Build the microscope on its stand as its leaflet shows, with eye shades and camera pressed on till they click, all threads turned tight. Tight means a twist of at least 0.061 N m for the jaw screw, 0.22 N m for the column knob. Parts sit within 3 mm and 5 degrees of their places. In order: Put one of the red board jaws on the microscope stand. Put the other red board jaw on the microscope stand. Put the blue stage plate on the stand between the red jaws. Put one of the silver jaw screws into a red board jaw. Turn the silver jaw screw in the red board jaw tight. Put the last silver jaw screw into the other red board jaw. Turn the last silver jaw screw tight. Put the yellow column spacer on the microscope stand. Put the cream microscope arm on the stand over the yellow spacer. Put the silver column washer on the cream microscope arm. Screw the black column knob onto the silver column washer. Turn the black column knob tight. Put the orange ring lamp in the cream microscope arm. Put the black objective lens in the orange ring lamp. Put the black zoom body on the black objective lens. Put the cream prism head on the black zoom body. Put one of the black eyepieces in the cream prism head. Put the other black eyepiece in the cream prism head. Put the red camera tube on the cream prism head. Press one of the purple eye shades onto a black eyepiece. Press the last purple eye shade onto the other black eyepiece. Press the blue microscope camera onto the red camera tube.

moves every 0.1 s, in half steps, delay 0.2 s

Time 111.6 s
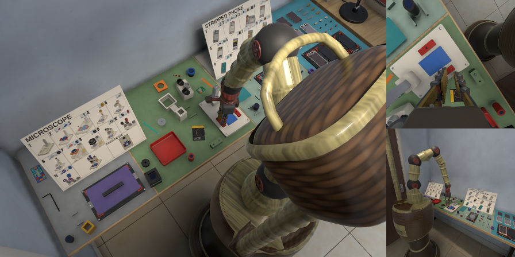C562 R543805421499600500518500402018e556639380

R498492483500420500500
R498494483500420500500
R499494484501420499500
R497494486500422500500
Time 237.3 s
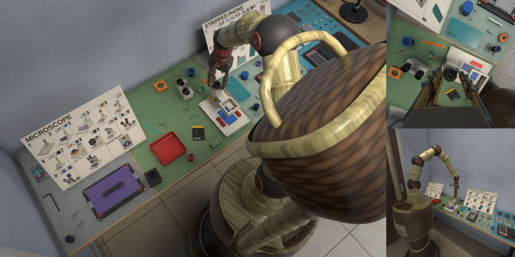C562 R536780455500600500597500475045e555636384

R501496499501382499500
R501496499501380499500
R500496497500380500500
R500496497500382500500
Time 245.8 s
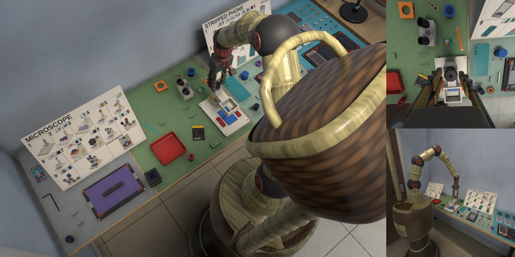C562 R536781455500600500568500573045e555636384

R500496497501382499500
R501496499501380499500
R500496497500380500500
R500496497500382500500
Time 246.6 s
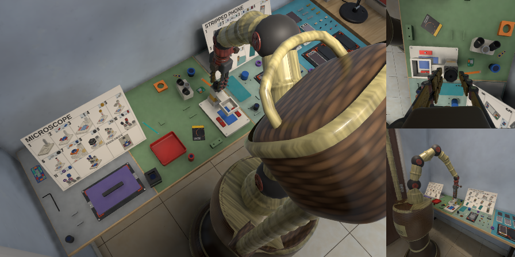C562 R536781455500600500426500567045e555636384

R500496497501472501500
R500496497500496500500
hold
Re496496510
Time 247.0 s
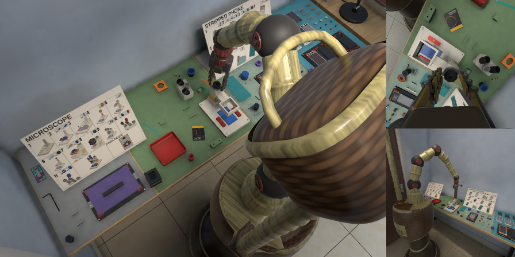C562 R536781455500600500405500531045e555636384

hold
hold
R502496496500500500460
R502496496500500500460
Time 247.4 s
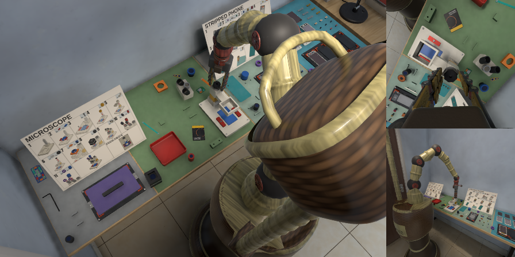C562 R535781455500600500405500531045e555636384

R500496497500500500460
hold
R500496497501500501461
hold
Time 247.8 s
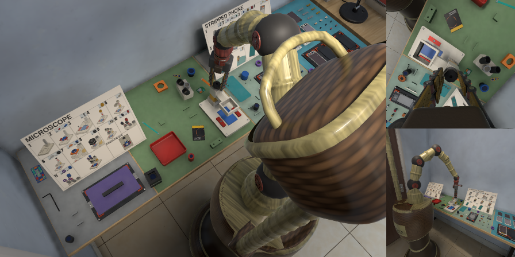C562 R535781455500600500405500531033e555636384

hold
hold
R502496496500508500500
R502496496500544500500
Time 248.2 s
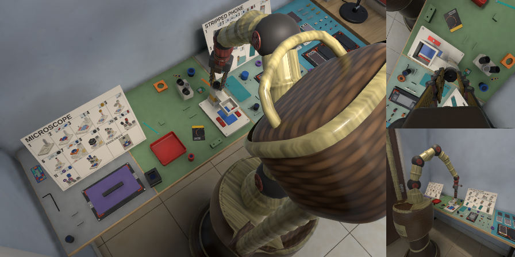C562 R535781455500600500405500531032e555636384

R502496496500586500500
R502496496500608500500
R502496496500614500500
R502496496500614500500
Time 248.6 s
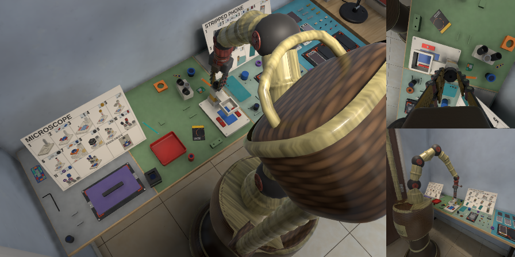C562 R535781455500600501431499572032e555636384

R502496496500614500500
R502496496500614500500
R502496496500616500500
R503496494500616500500
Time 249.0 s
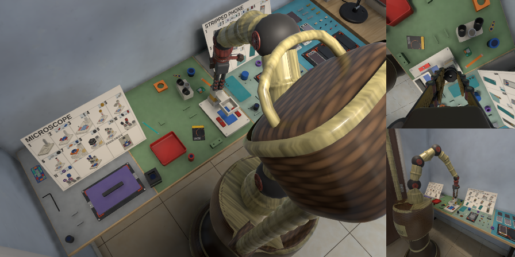C562 R535781456500600501503499600032e555636384

R503496494500614500500
R503496494499614501500
R503496494499614501500
R503496494499616501500
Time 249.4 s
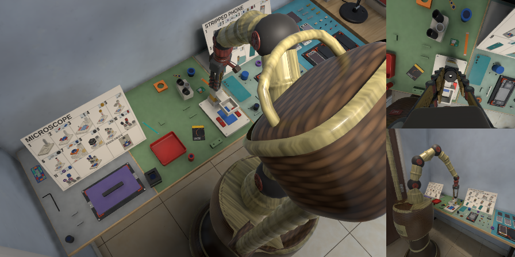C562 R535781456500600501567499574032e555636384

R502496493499616501500
R502496493499614501500
R502496493499614501500
R502496493499614501500
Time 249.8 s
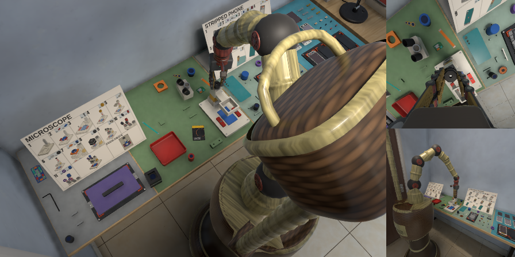C562 R535781456500600501600500502032e555636384

R502496493500616500500
R500496494500616500500
R500496494501610501500
R500496494501572501500
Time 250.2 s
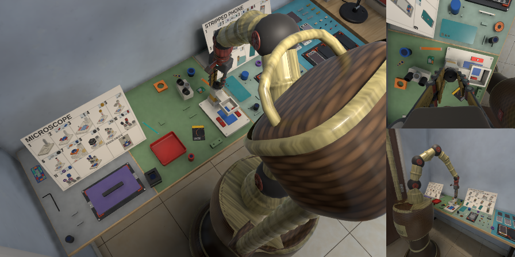C562 R536781456501600500565500424032e555636384

R500496494500532500500
R500496494500512500500
hold
hold
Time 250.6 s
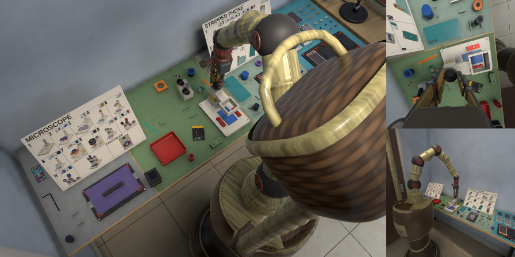C562 R536781456500600501540500408032e555636384

R500496494500506500515
hold
hold
hold
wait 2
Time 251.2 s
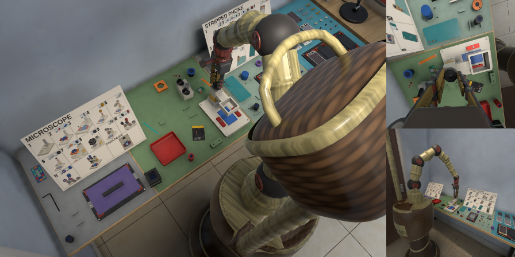C562 R536781455500600500538500408037e555636384

hold
hold
hold
R499470496500498500523
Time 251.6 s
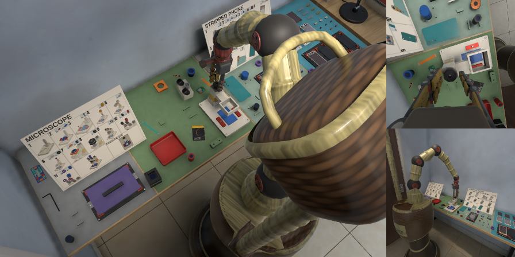C562 R536781455500600500537500407047e555636384

R494448497500490500500
R476444507500466500500
R457462510500440500500
R444482517500424500500
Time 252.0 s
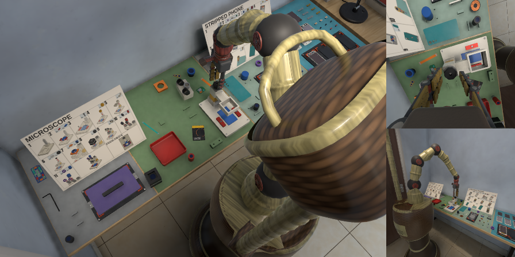C562 R535775456500600501542500409048e555633380

R442492520500418500500
R442500517500418500500
R443502516500418500500
R445504514500418500500
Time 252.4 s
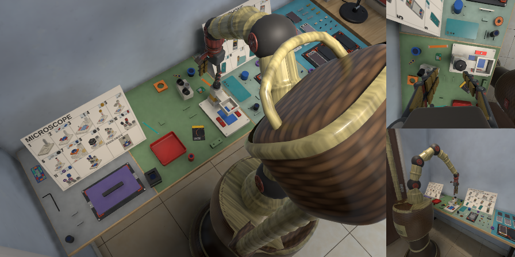C562 R523772460501600500583500444070e550635383

R444504517501420501500
R444504517500420503500
R443504519500418503500
R443506516500418500500
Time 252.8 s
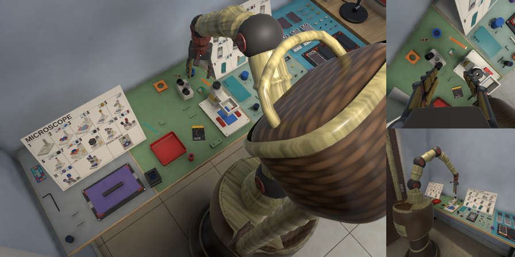C562 R512773463501600500600499498070e544639387

R443506516500420500500
R443506516501420501500
R444508517501418501500
R444512517501418501500
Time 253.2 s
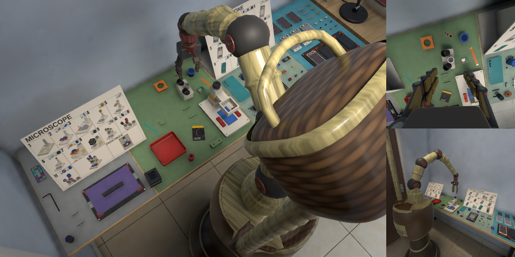C562 R500775467501600500584500554070e537644391

R443514516501420501500
R443520516501420501500
R443522516501418501500
R444530517500418500500
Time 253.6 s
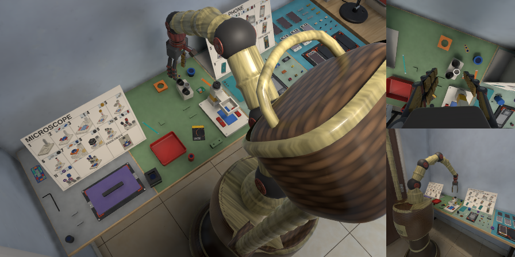C562 R490778471501600500547500588070e532649394

R444538517501420501500
R446556516501424501500
R452570516501428501500
R460590510501442501500
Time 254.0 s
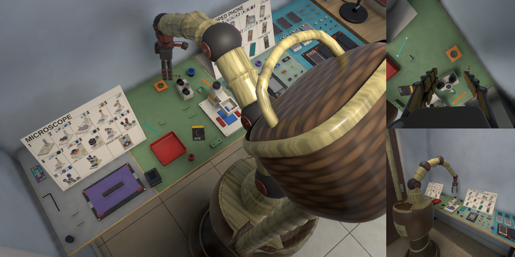C562 R476786475501600500484500599070e523661400

R472598508501458501500
R486584503501476501500
R493558501501488501500
R499526499
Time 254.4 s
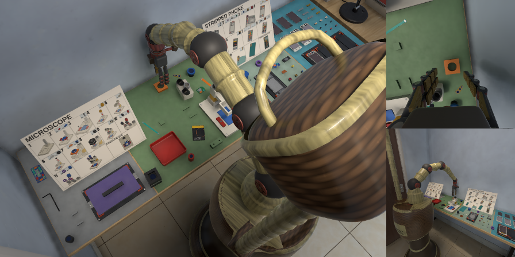C562 R469803478501600500451501587070e517673405

hold
R501496499501500501500
hold
hold
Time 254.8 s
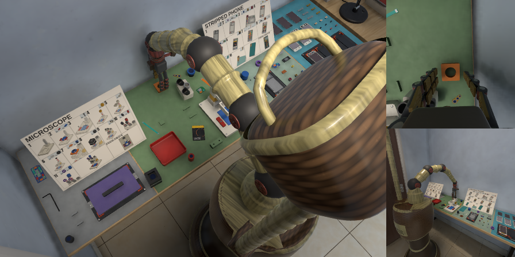C562 R468811478500600500446500584070e516679406

R501496499
hold
hold
hold
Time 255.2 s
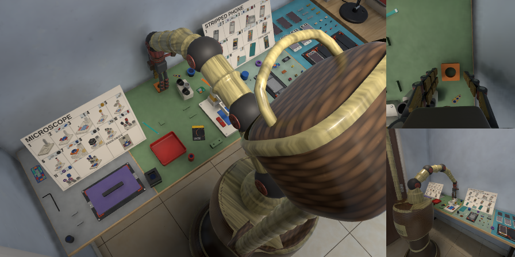C562 R468811478500600500446500584070e516679407

R501496499
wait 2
R503508497
R503522497
R503528497
R500522497
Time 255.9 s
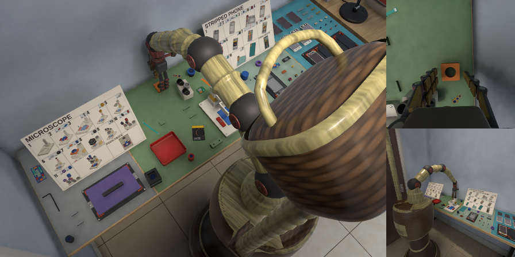C562 R468812478500600500446500584070e516679407

R500510497
hold
hold
R501496499
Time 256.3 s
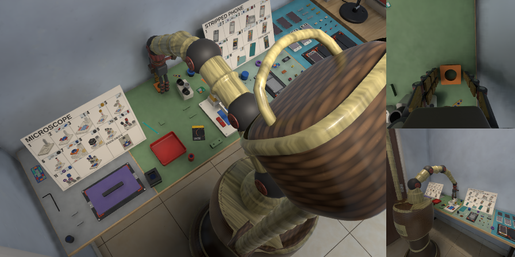C562 R468817478500600500446500584070e515682408

R501496499500500500460
R501498499500500500460
R500498497500500500460
hold
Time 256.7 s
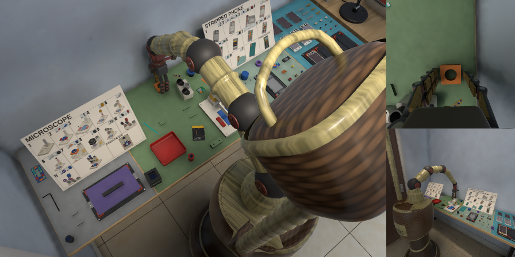C562 R468817478500600500446500584070e515682408

hold
R501496499500500500460
R501496499500500500460
R501496499500500500490
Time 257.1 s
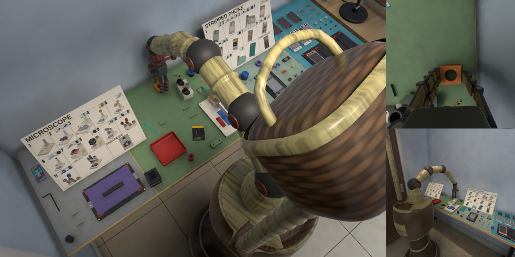C562 R468817478500600500446500584056e515683408

R500496497501500501490
R500496497501500501490
hold
hold
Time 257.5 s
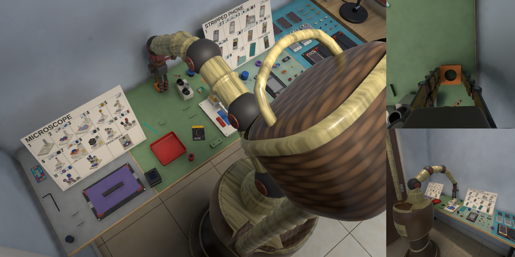C562 R468817478500600501446499584055e515682408

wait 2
R503472497
R507446493
R516414482
R531404462
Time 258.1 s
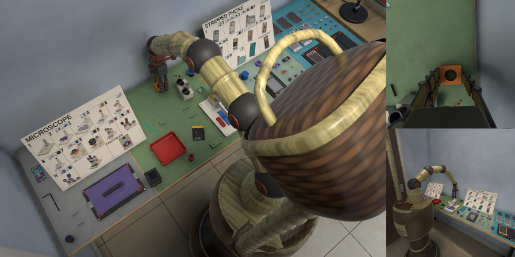C562 R468816478500600500446500584055e515681407

R546408447
R559422432499498499500
R570438422
R572448420499496499500
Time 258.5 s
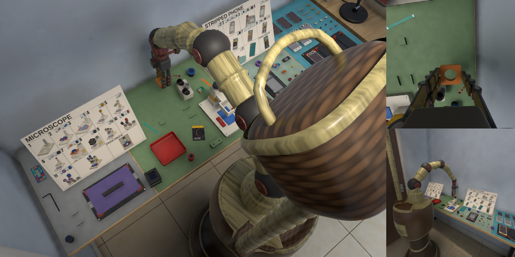C562 R475797470499600501446498584055e523660397

R575460414
R577466413
R582470418497498497500
R591472427
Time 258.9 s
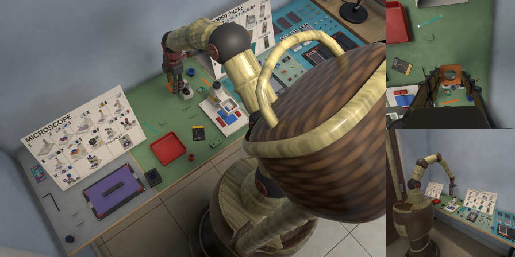C562 R490787454499600502444498583055e533644385

R602474447499498499500
R610476464499498499500
R616478477499496499500
R621480481
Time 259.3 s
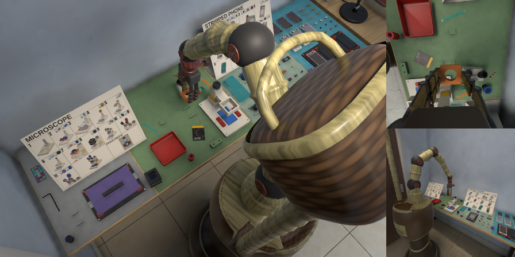C562 R509782441499600501443498582055e545634376

R621482484499498499500
R618486484499498499500
R611502485
R598522487500498497500
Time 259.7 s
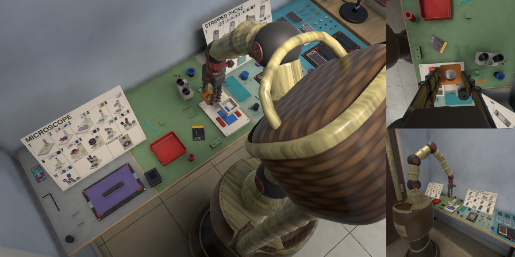C562 R533778437499600501442499581055e557629370

R565536490
R533540494
R510526499
hold
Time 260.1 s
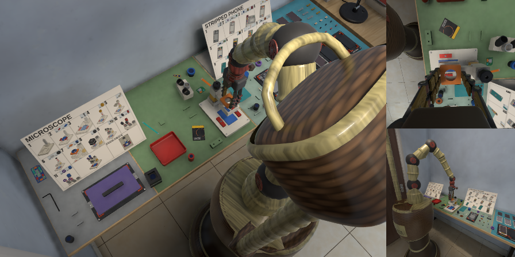C562 R549782435499600500441499581055e562630372

hold
hold
hold
hold
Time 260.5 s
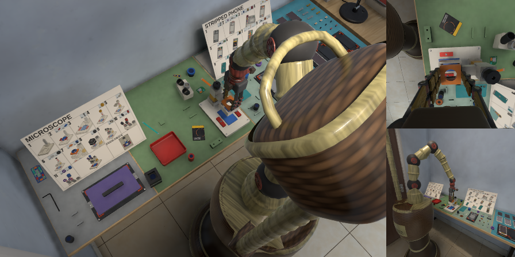C562 R550786435500600500441500580055e562631374

R499498499
hold
hold
hold
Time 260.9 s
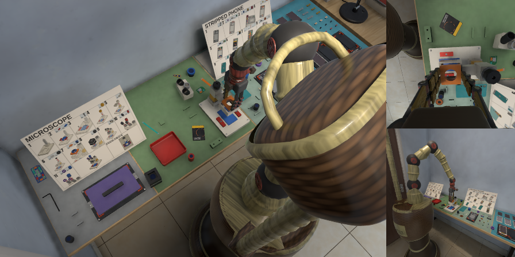C562 R550786435500600500441500580055e562632374

R500502497
R500506497
R500506497
R500504497
R500504497
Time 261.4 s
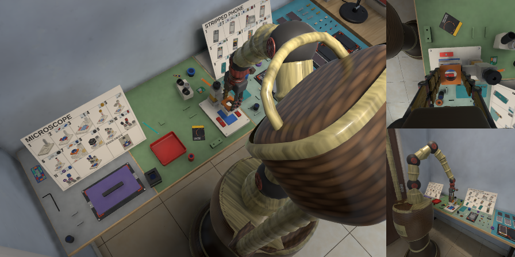C562 R550787435500600500441500580055e562632375

R500506497
hold
hold
hold
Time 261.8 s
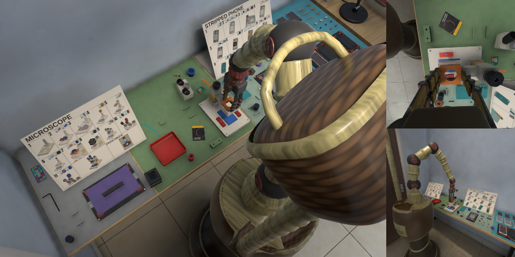C562 R550789435500600500441500580055e562633376

R500500497
R500504497
hold
hold
hold
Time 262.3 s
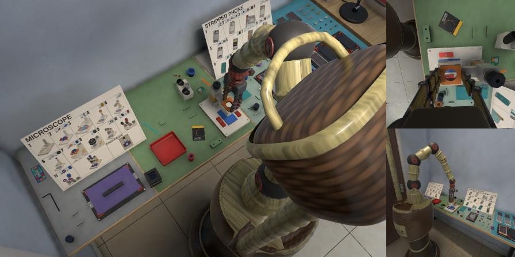C562 R550789435500600500441500581055e562633376

hold
R500498497500500500510
hold
hold
hold
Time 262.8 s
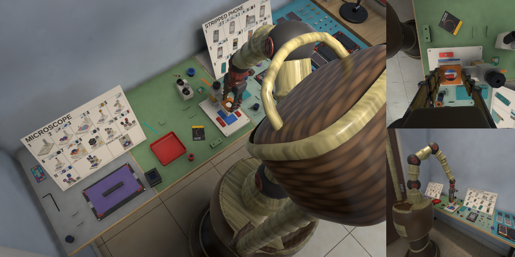C562 R550789435500600500441500580055e561633377

R500498497
hold
R500492497
R500482497
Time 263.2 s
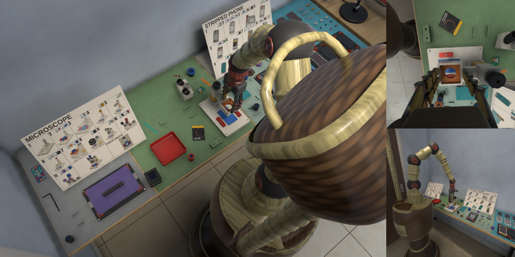C562 R550790435500600500441500580065e561634377

R500478497
R500484497
hold
hold
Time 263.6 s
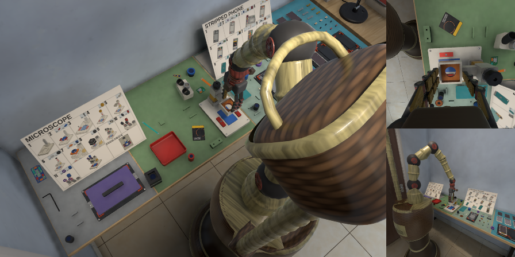C562 R550787435500600500441500580065e562632375

R500498497
R500484497500500500490
R497460500
R488434514500504500500
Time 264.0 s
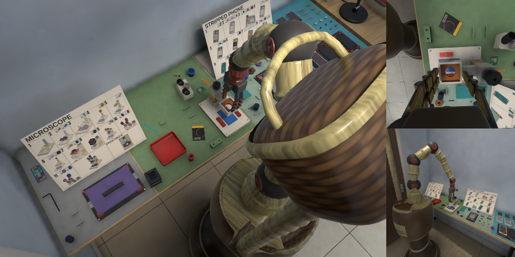C562 R550786435500600500441500580065e562632374

R474420536500506500500
R459426561500510500500
R444448581500512500500
R437472591500514500500
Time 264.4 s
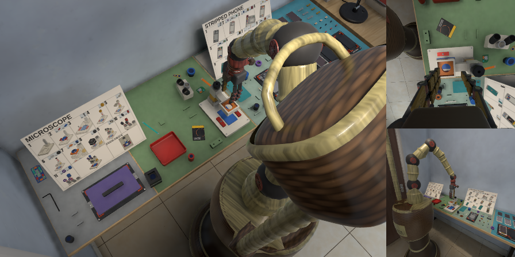C562 R545772442500600501444500583055e561628370

R434486596500514500500
R436498595500516500500
R436506595501516501500
R434514593503516503500
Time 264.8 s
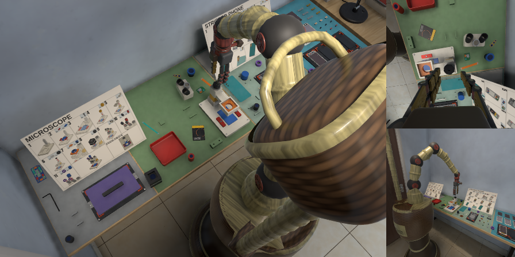C562 R532769462501600499453501588055e555634383

R436522592503514503500
R439534589503514500500
R440546585503514500500
R446562577503512500500
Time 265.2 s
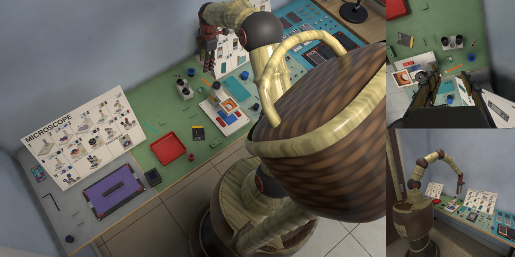C562 R519774482501600499463501593055e547647398

R455578565503510503500
R466592549503508503500
R477600533
R487590518503504500500
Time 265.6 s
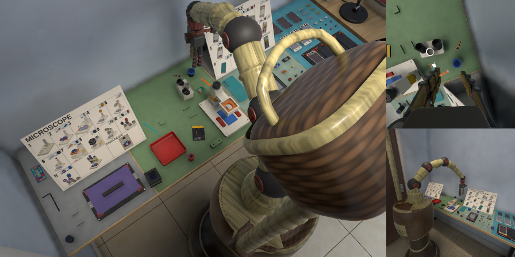C562 R509788495501600499469501595055e541661408

R494570506
R499538501
R502514496
hold
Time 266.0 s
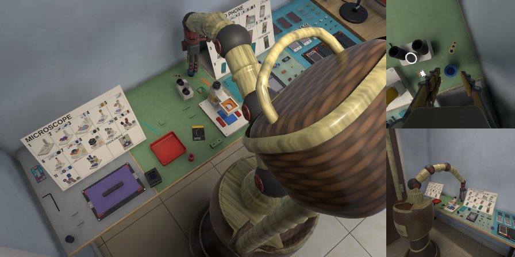C562 R507806499501600499472501596055e537676416

hold
hold
R501512499
R501524499501500501500
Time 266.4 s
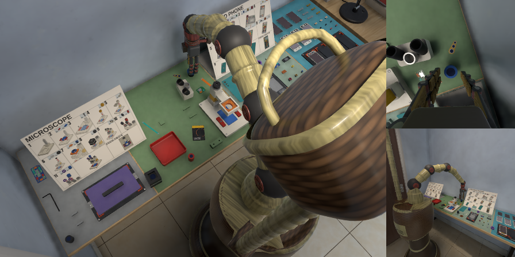C562 R507806499500600500472500596055e537676416

R500528497
R500520497
hold
R502502496
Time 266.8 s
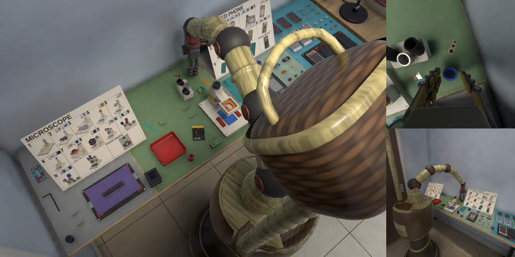C562 R507811499500600501472499596055e537680418

R500496497
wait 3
R500496497500500500460
R500494497500500500460
R500494497500500500460
hold
